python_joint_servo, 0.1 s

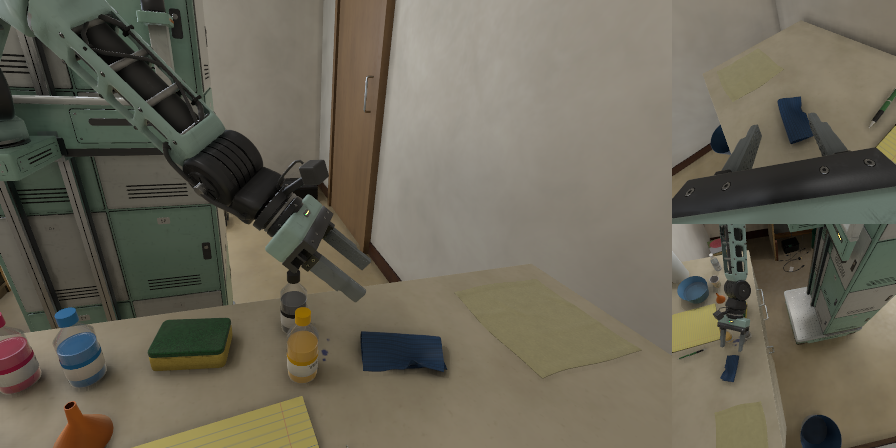R joints -35 60 26 84 5 -13 149, 670 493 917, 36 73 -59, 90 -44 0, 66. Torso joints 689. Camera 1020 348 1166, -87 27 -42, 28 96 5
arm.servo_j([-0.607, 1.042, 0.446, 1.469, 0.089, -0.219, 2.593])
arm.gripper.move(0.066)
torso.move(0.689)

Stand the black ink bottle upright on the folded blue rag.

arm.servo_j([-0.526, 0.973, 0.501, 1.675, 0.067, -0.331, 2.584])
